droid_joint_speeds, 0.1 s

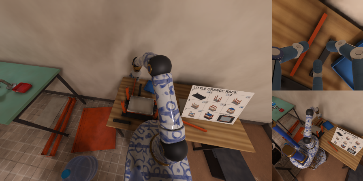R joints -17 46 4 82 -8 35 119, 646 200 896, 29 8 -95, -6 -99 -10, 36, tips 0 -26 147, 22 13 147, -22 13 147. Torso joints 540. Base. Camera 13 156 1555, 58 4 -81, 7 -100 0

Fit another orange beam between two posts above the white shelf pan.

[-0.06, 0.54, 0.02, -0.60, 0.08, 0.66, -0.04, 0.75, 0.000, 0.000, 0.000, 0.000, 0.000, 0.000, 0.000, 0.000, 0.000, 0.000, 0.000, 0.000, 0.00]
